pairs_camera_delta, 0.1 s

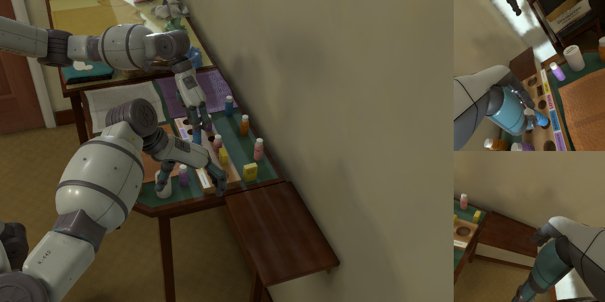R -92 84 1231, -3 73 68, 100 -1 6, 119, tips 21 -14 152, 30 130 154, 6 130 155. L -100 -87 1593, 9 73 68, -53 -55 65, 15, tips 21 -39 154, 29 -74 154, 5 -74 155. Base. Camera 1134, 3 -73 -68

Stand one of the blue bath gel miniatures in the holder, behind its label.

L: position x=-1 y=-1 z=+1 grip=-2 thumb thumb_x=+0 thumb_y=-1 thumb_z=+0 index index_x=+0 index_y=+1 index_z=+0 middle middle_x=+0 middle_y=+0 middle_z=+0 | base forward=+0 left=+0 turn_left=+0.0
